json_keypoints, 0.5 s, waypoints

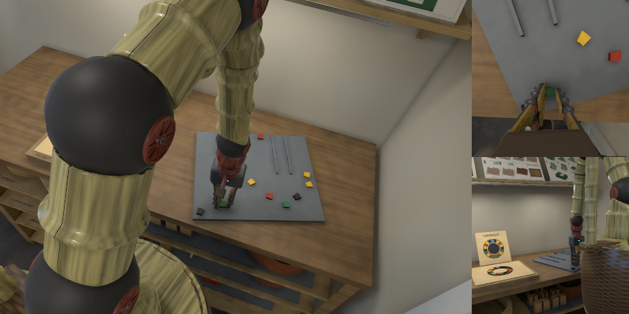R 478 27 916, 0 0 -100, 30 -95 0, 21. Base. Camera -10 -185 1768, 60 24 -76, 49 -86 11
{"arm": {"points": [477.6, 26.4, 1036.4, 471.8, 46.4, 916.5, 484.1, 7.4, 916.3]}, "base": [0.0, 0.0, 0.000]}

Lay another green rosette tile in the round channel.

{"arm": {"points": [475.6, 41.5, 1061.3, 469.0, 58.9, 941.4, 482.1, 24.2, 941.3]}}
